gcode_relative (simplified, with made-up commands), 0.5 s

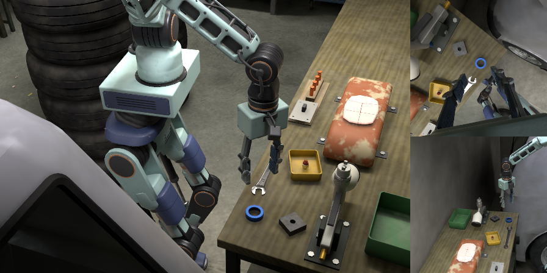R 373 -288 156, 0 0 -100, -74 -67 0, 63. Base. Camera 495 -1119 899, -23 76 -61, 96 26 -4

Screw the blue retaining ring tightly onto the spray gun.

G91 G1 X-7.8 Y-0.7 Z-87.0 A-0.1 B0.2 C6.4 S63.2
